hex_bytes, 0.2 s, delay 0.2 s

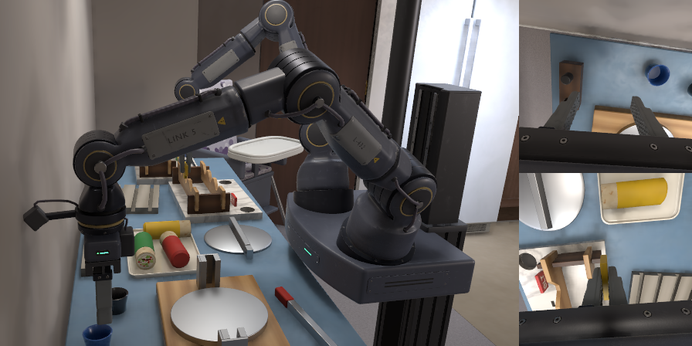R -190 420 1404, 0 100 -1, -96 0 -29, 7. L -210 418 676, 0 100 0, -31 0 95, 69. Base. Camera 590, 2 29 96, 100 -6 0

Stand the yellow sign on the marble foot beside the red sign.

663640808800800800FFE8008008008008008005F2800800800
